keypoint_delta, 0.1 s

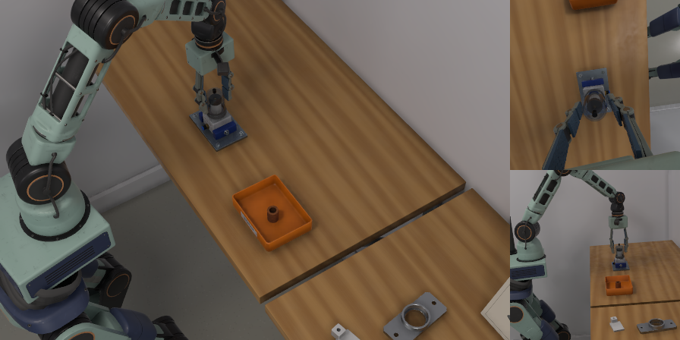R -144 1396 1356, 0 100 0, -78 0 -62, 58. Camera 1499, -3 78 63, 100 3 0

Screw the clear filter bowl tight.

R500500500472500522528500478
